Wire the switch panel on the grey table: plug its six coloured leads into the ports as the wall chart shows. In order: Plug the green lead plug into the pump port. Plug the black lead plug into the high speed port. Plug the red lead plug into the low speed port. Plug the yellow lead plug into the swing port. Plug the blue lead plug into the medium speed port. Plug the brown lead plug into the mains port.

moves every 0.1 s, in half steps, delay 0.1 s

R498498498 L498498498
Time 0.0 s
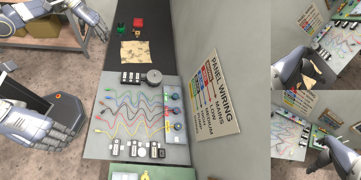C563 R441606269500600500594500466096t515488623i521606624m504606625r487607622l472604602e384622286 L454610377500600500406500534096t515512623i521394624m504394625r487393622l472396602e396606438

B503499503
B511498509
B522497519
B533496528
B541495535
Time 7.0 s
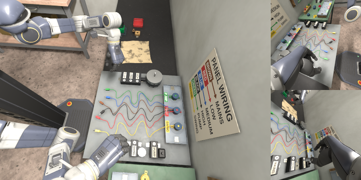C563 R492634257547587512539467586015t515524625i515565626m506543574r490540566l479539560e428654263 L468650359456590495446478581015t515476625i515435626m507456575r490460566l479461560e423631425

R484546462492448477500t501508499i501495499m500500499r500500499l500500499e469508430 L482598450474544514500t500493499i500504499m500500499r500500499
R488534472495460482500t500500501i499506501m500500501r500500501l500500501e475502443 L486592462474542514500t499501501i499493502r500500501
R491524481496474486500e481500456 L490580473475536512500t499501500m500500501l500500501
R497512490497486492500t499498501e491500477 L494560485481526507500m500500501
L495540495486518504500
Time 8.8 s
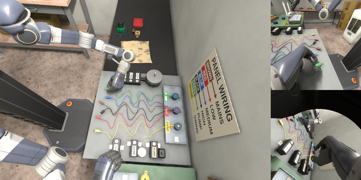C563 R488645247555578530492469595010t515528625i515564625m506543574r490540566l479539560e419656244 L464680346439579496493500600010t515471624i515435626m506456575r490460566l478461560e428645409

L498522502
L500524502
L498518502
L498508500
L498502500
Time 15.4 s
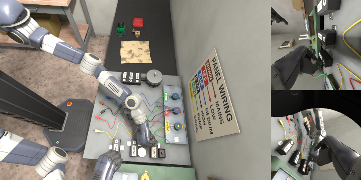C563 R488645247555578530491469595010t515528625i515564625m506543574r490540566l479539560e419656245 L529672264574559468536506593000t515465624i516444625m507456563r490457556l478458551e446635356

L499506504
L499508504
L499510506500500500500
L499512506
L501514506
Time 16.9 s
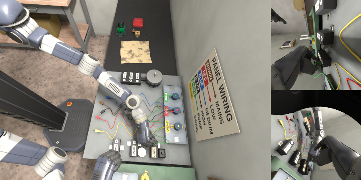C563 R488645247555578530491469595010t515528625i515564625m506543574r490540566l479539560e419656244 L529674265574558466537507593000t514463623i516443625m507456563r490457556l478458551e445636355

L501530510
L502528512
hold
hold
L502528514
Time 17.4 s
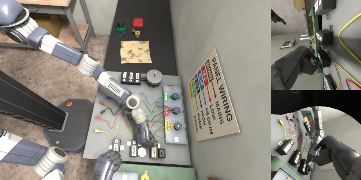C563 R488645247555578530491469595010t515528625i515564625m506543574r490540566l479539560e419656244 L529674265574558466537508593000t512461622i516441625m507456563r490457556l478458551e445636354

hold
L502530514
hold
hold
L504530516
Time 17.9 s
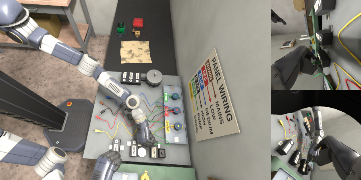C563 R488645247555578530491469595010t515528625i515564625m506543574r490540566l479539560e419656244 L529674265574558465537508593000t512461622i516441625m507455563r490457556l478458551e444636355

L505532518
hold
L505532518
L505532518
hold
L504530516
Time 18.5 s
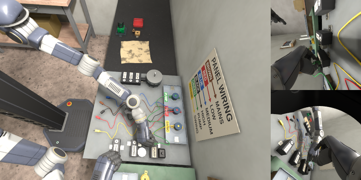C563 R488645247555578530491469595010t515528625i515564625m506543574r490541566l479539560e419656244 L529675265574558465537508592000t512461622i516440626m507456563r490457556l478458551e444637355

hold
L502526516504498501500
R499500504500500502500 L502524514t504481492i505525489e503498504
R494500517497496507500e495502493 L499510504t501494498i501508498e507494505
R490500530493494509500e492502487 L496498499506498501500t500501500i500499500
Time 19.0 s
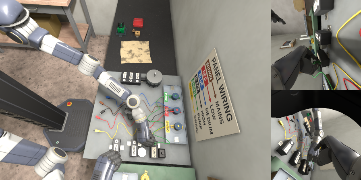C563 R487645248554578530492469595010t515528625i515564625m506543574r490540566l479539560e419656245 L529675266574558465537508593000t513461622i515440626m507456563r490457556l478458551e445637355

R485500537490492512500e492500485 L495496495t500502500i500498500
R480502541488488516500e494496485 L494492499t500502500i500497500
R477504550487486518500e497492480 L482478515t500504500i499496500m500500501
R476506558485486520500e501490480 L471464535t501506501m500502504r500500503l500500503
R475508562483484523500e505488479 L463458564500500502500t502505501m500501507r500502506l501502505
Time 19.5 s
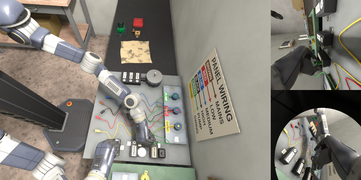C563 R483647259539588526485478596010t515528625i515564625m506543574r490541566l479539560e417656240 L527672267574559468536506593005t513466623i515436626m507456564r490457556l478458551e446636359

R473512565483482525500e511482480 L460454585499498504500t502504501m500500505r500503507l501503506
R473516565484482527500e516478483 L462454599497498507500i500501500m500500503r500502505l500501503
R475518564482482527500e521476489 L463456605496498511500m500500502l500500502
R475520564482482527500e525476494 L464460611496498513500m500500502r500500502l500500502
R475522564481482525500e529476502 L466462612496496513500m500500502r500500502l501501502
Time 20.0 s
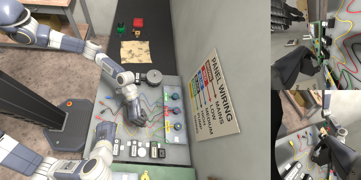C563 R475652276513598514473490596010t515528625i515564625m506543574r490541566l479539560e420651236 L517660291571562467534510593010t515471624i515435626m507457570r490459564l478460558e442642385

R475524564481482525500e531476507 L468466612496496513500m500500502
R475526562482480527500e535476515 L470466614496498513500m499500502
R475530562482480527500e535474517 L471470616494498513500m499500502
R475532560481482525500e537468517 L473472615494496513500m500499502
R476534558483482525500e539462518 L472474613496496513500
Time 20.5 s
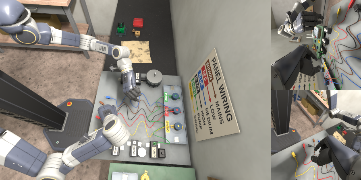C563 R468659292487599496458498591010t515528625i515564625m506543574r490541566l479539560e429644238 L508652322565569467529518594010t515471624i515435626m506457573r490459566l479461559e430646405

R478538556484482527500e540460526 L473476615496498513500
R480542554481482525500e542460536 L473478617496498511500
R481542547481484525500e541462544 L473482617496496511500
R484542541485484522500e536466551 L473484617496496513500
R487542532487484520500e529474558 L475486615496498513500
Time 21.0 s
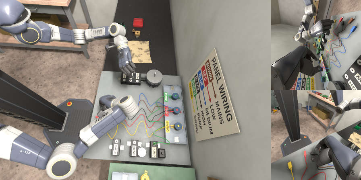C563 R462670306466591475443501582010t515528625i515564625m506543574r490541566l479539560e440634246 L501647353558574466523525594010t515471624i515435626m507456574r490459566l479461559e417647417

R489538524487488518500e519484562 L477488605496498511500
R492534515488490516500 L481492592496498511500
R495528509492490511500 L486494569497498509500
R497524505493492509500 L491498546499498504500
R498512502 L493498521498500502500
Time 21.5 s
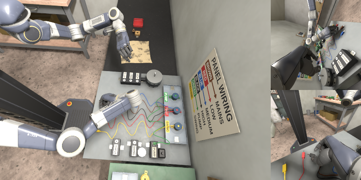C563 R460679311456581461434500575010t515528625i515564625m506543574r490541566l479539560e445630262 L496645377552577464519530593010t515471624i515435626m507456574r490459566l479461559e409645424

hold
hold
R498500498500500500500
hold
hold
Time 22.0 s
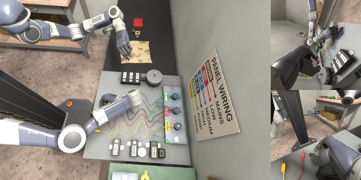C563 R460680311455580460434500575010t515528625i515564625m506543574r490541566l479539560e445630265 L495645379551578464519531593010t515471624i515435626m507456574r490459566l479461559e409644424

L499500496
R497498496 L499500494
hold
hold
hold
